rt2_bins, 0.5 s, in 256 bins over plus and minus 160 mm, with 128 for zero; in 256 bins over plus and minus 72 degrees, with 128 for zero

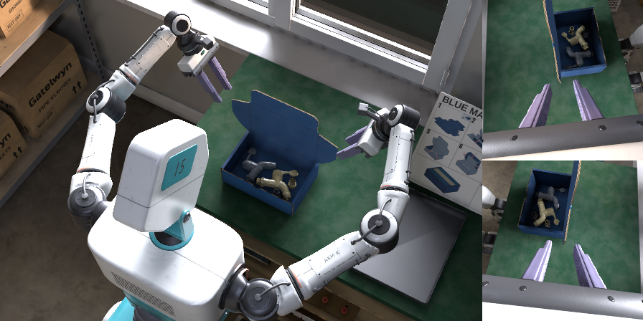R 596 -204 965, -1 50 -87, 100 0 -2, 44. L 596 201 963, -2 -50 -87, -100 0 2, 44. Base. Camera -399 -509 2549, 44 29 -85, 50 -86 -3

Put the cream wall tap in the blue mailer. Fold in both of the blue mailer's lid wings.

0 129 155 79 128 128 127 203 130 99 79 128 128 128 203 128 128 128
